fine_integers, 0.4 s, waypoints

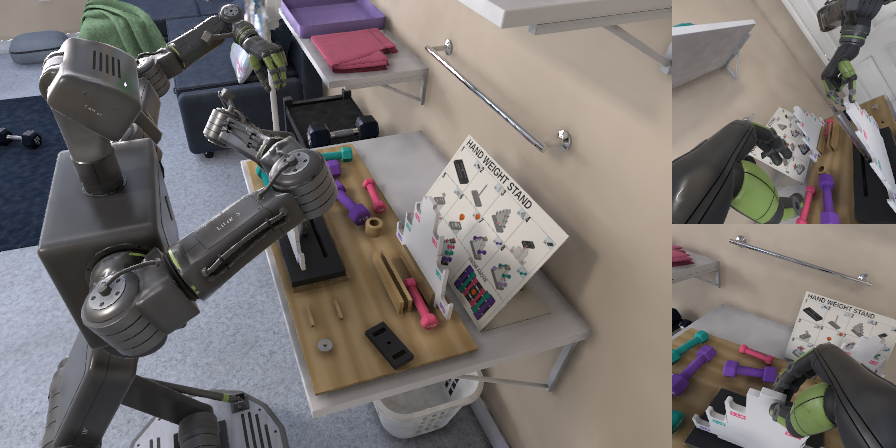R 360 245 291, 11 40 -91, 99 -4 10, 5, tips 16 35 124, 24 55 125, 7 55 125, -10 43 56, -22 42 51. L 398 509 359, 21 -42 -88, -40 79 -47, 42, tips 15 -18 124, 24 -75 125, 6 -75 125, -10 -40 66, -21 -39 60. Base. Camera 196 -733 953, 22 72 -66, 96 -29 -1
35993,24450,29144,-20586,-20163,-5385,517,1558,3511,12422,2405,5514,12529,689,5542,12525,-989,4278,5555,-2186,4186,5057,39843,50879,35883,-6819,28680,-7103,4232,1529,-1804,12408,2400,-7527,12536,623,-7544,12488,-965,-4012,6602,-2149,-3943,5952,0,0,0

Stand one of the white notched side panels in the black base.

35946,24740,28759,-20544,-20090,-5358,0,1816,5096,11897,2190,4680,12256,616,4799,12129,-1000,4300,5524,-2077,4010,5191,39815,50862,35920,-6761,28698,-6974,4269,1548,-1772,12398,2392,-7605,12461,626,-7526,12483,-969,-4008,6552,-2170,-3954,5901,1,-5,-1
